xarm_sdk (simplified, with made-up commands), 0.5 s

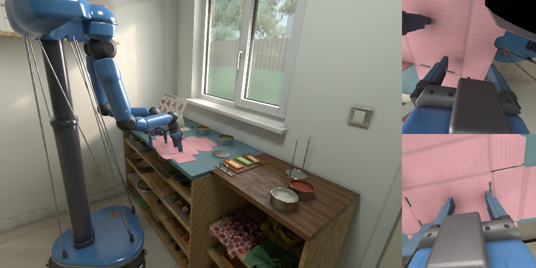R 506 -75 837, 21 0 -98, -2 -100 0, 74. L 409 41 841, 13 0 -99, -99 2 -13, 94. Base. Camera -41 -1307 1416, 48 81 -33, 87 -49 5
right.set_servo_cartesian([505.9, -74.7, 837.4, -180.0, -12.4, -1.1])
right.set_gripper_position(669)
left.set_servo_cartesian([409.5, 41.5, 841.3, -172.8, 0.0, -91.0])
left.set_gripper_position(850)
base.move(0.0, 0.0, 0.0)

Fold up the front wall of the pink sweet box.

right.set_servo_cartesian([504.8, -74.8, 827.1, -180.0, -12.0, -0.7])
left.set_servo_cartesian([428.9, 40.9, 866.5, -173.0, 0.0, -90.7])
base.move(0.0, -0.1, 0.0)
